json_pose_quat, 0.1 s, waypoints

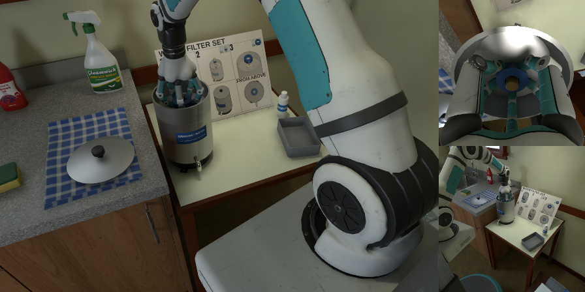R 658 -15 225, 0 0 -100, -99 -14 0, 51, tips 0 -33 146, 31 -10 145, 20 27 146, -19 28 146, -31 -11 146. Base. Camera -35 282 741, 62 -38 -69, -55 -84 -4
{"arm": {"position": [0.658, -0.015, 0.225], "rotation": [0.001, 0.756, -0.654, 0.001], "gripper": 0.051, "thumb": [0.000, -0.033, 0.146], "index": [0.031, -0.010, 0.145], "middle": [0.020, 0.027, 0.146], "ring": [-0.019, 0.028, 0.146], "little": [-0.031, -0.011, 0.146]}, "base": [0.000, 0.000, 0.000]}

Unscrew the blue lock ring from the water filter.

{"arm": {"position": [0.659, -0.015, 0.226], "rotation": [0.002, 0.865, -0.501, 0.001], "gripper": 0.036, "thumb": [0.000, -0.001, 0.127], "index": [-0.008, 0.003, 0.119], "middle": [-0.006, -0.008, 0.118], "ring": [0.006, -0.008, 0.117], "little": [0.009, 0.003, 0.118]}, "base": [0.001, 0.000, 0.000]}
